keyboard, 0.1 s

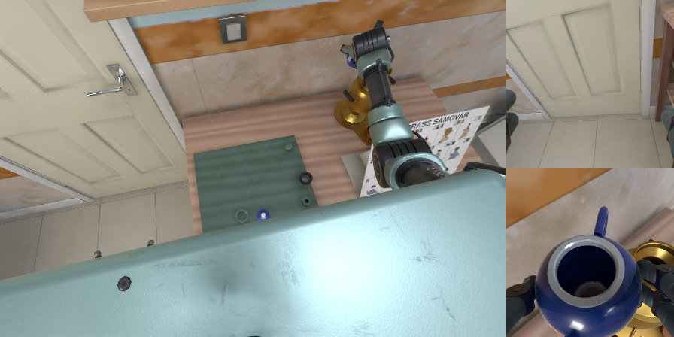R 374 549 673, 33 67 66, 89 1 -46, 82, tips 0 -52 146, 12 48 146, -12 47 147. L -409 763 51, -40 42 82, 91 30 29, 126, tips 0 75 145, 12 -74 147, -12 -74 147. Base. Camera 867, 0 91 41, 100 0 0

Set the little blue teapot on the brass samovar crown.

R> d19 r6 w9 e4 x14
